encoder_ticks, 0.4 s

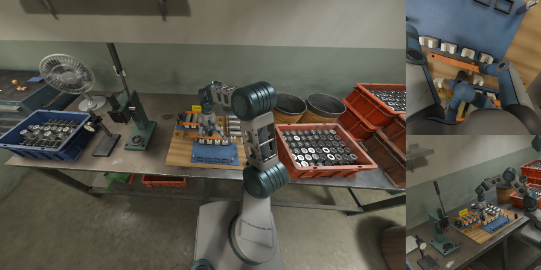R joints 11 -43 28 96 -1 57 -28, 567 192 911, -2 1 -100, 48 88 0, 84, tips 0 -126 135, 29 0 157, 0 -24 99, -29 0 158. Torso joints 576. Base. Head 4 50. Camera 17 169 1543, 64 5 -77, 8 -100 0
2172,1558,2365,3140,2032,2693,1729,84,0,-126,135,29,0,157,0,-24,99,-29,0,158,576,0,0,2048,2099,2621

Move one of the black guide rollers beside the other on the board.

2151,1631,2402,3092,2055,2699,1923,83,0,-127,135,29,0,157,0,-23,99,-29,0,158,576,0,0,2048,2099,2621
